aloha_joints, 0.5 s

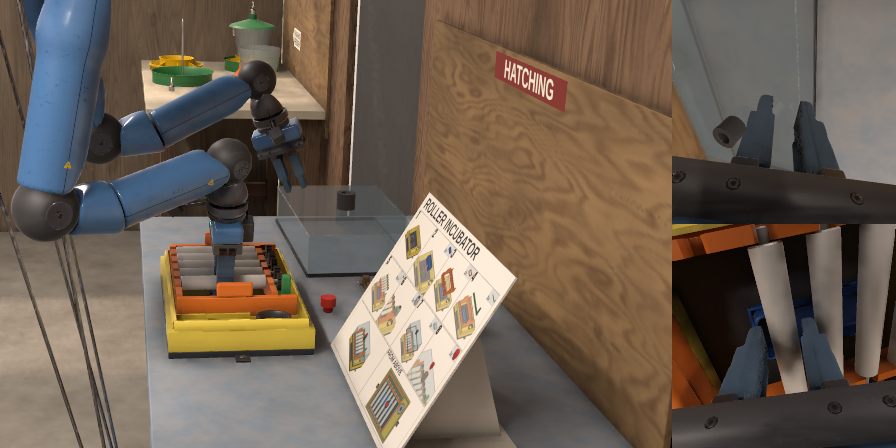R joints -13 -19 123 12 -96 30, 320 -112 78, 6 23 -97, 25 94 24, 33. L joints -8 11 106 0 -94 69, 565 150 164, 37 -5 -93, -81 47 -35, 22. Torso joints 749. Base. Camera -321 -1832 710, 43 86 -28, 90 -43 5
[-0.136, 0.189, 1.842, -0.004, -1.645, 1.207, 0.23, -0.226, -0.340, 2.141, 0.214, -1.681, 0.525, 0.35, 0.749, 0.000, 0.000, 0.000]

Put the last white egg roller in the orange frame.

[-0.136, 0.191, 1.838, -0.004, -1.644, 1.207, 0.23, -0.108, -0.178, 2.238, 0.186, -1.930, 0.458, 0.30, 0.749, 0.000, 0.000, 0.000]
